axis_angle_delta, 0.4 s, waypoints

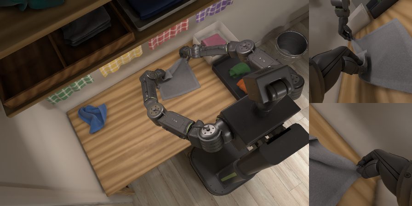R 676 -57 850, 7 1 -100, 99 13 7, 0, tips 14 40 101, 19 48 106, 3 46 104, -11 41 103, -23 43 92. L 611 148 853, 2 -6 -100, -31 95 -7, 0, tips 13 -31 106, 16 -44 106, 4 -43 105, -11 -38 102, -23 -40 92. Base. Camera -59 452 2288, 36 -11 -93, -52 -85 -10

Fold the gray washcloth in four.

right position: 0.4 0.1 -0.2; gripper: 0.5; thumb: -0.1 -1.2 0.3; index: -0.1 0.3 -0.1; middle: 0.0 0.6 0.1; ring: 0.0 1.1 0.0; little: 0.0 1.0 0.0
left position: 0.0 0.0 -0.2; thumb: -0.1 -0.1 -0.2; index: 0.1 -0.2 -0.1; middle: 0.0 -0.4 0.0; ring: 0.0 -1.0 0.1; little: -0.1 -0.7 0.0
